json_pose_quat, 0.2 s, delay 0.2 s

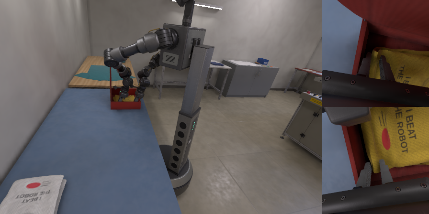R 355 146 47, 25 26 -93, 72 -69 1, 21. L 450 244 47, 25 24 -94, 72 -70 1, 21. Base. Camera -465 1172 714, 42 -78 -46, -84 -52 12
{"right": {"position": [0.355, 0.146, 0.047], "rotation": [0.069, -0.905, -0.385, -0.170], "gripper": 0.021}, "left": {"position": [0.450, 0.244, 0.047], "rotation": [0.065, -0.906, -0.384, -0.166], "gripper": 0.021}, "base": [0.000, 0.000, 0.000]}

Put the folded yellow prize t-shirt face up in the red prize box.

{"right": {"position": [0.355, 0.146, 0.092], "rotation": [0.071, -0.904, -0.386, -0.170], "gripper": 0.024}, "left": {"position": [0.450, 0.244, 0.091], "rotation": [0.068, -0.905, -0.385, -0.165]}}
